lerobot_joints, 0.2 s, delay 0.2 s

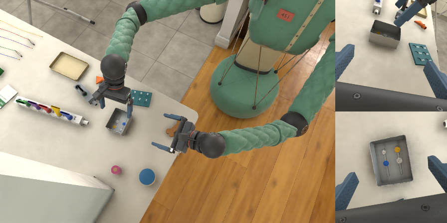R joints 44 62 -22 101 -115 93 20, 804 -575 109, 42 2 -91, 1 -100 -2, 110. L joints 56 -5 -43 78 -101 64 -33, 819 -369 125, -4 -93 -36, -100 1 8, 110. Torso joints 488. Camera 1035 -248 937, -34 -14 -93, -37 93 -1
{"right_j1.pos": 43.8, "right_j2.pos": 62.4, "right_j3.pos": -22.4, "right_j4.pos": 101.3, "right_j5.pos": -115.3, "right_j6.pos": 92.7, "right_j7.pos": 20.1, "right_grip.pos": 100, "left_j1.pos": 55.6, "left_j2.pos": -5.4, "left_j3.pos": -42.6, "left_j4.pos": 78.2, "left_j5.pos": -101.1, "left_j6.pos": 64.3, "left_j7.pos": -33.4, "left_grip.pos": 100, "t1.pos": 488.0}

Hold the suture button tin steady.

{"right_j1.pos": 46.8, "right_j2.pos": 59.8, "right_j3.pos": -25.1, "right_j4.pos": 99.0, "right_j5.pos": -117.4, "right_j6.pos": 96.2, "right_j7.pos": 21.1, "right_grip.pos": 100, "left_j1.pos": 58.3, "left_j2.pos": -12.0, "left_j3.pos": -46.3, "left_j4.pos": 67.1, "left_j5.pos": -104.5, "left_j6.pos": 60.6, "left_j7.pos": -39.2, "left_grip.pos": 100, "t1.pos": 487.3}
